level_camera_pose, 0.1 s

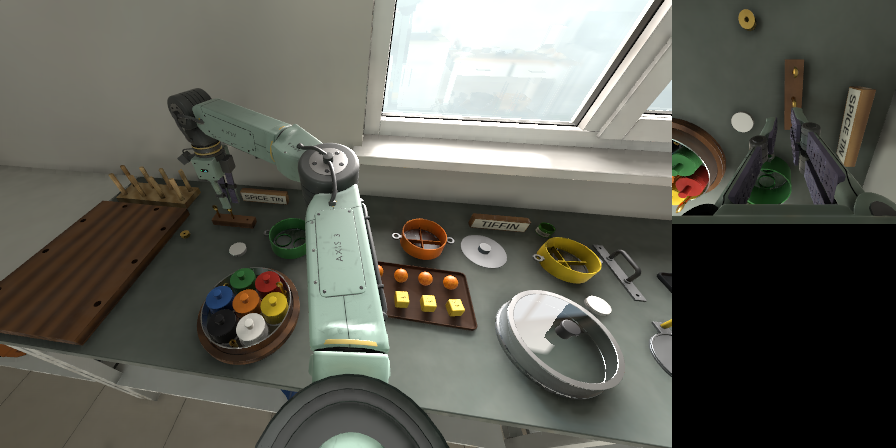R -303 443 545, 0 100 -1, 14 1 99, 17. Base. Camera 552, 0 70 71, 100 0 0
R424611386500600499514501599017 B500500500

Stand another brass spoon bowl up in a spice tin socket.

R421612390500600500514500599017
